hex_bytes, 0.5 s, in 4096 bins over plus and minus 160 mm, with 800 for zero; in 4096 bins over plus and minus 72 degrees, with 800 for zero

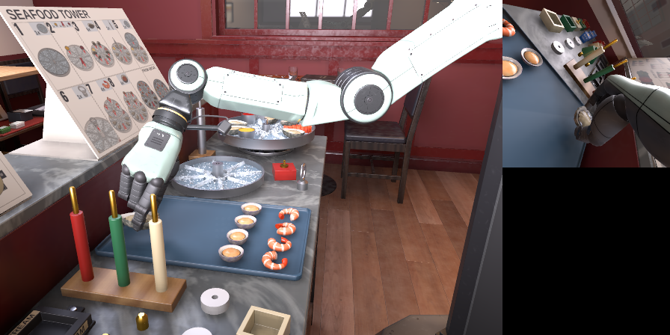R -194 346 655, -31 95 3, -15 -2 -99, 27, tips 20 24 148, 19 87 150, 8 53 78, -13 50 70. Base. Camera 404, 0 36 93, 100 0 0

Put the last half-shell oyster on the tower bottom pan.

9163915EF878802976E6D80080080080080080080080080080080A7F1800800800
